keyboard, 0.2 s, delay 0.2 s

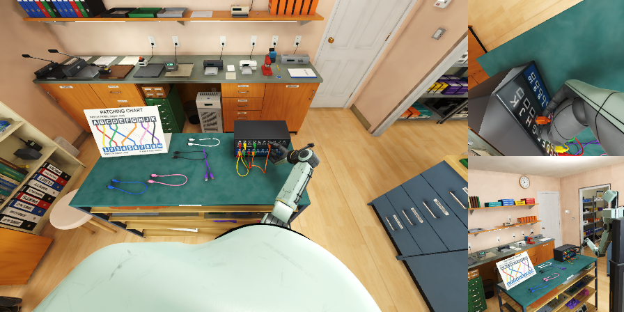R 214 684 603, -55 5 83, -2 100 -8, 9, tips 19 36 149, 21 76 150, 8 52 90, -13 48 80. Base. Head 30 52. Camera 1676, 0 79 62, 100 0 0

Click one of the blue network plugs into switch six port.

> d10 r1 s14 x1
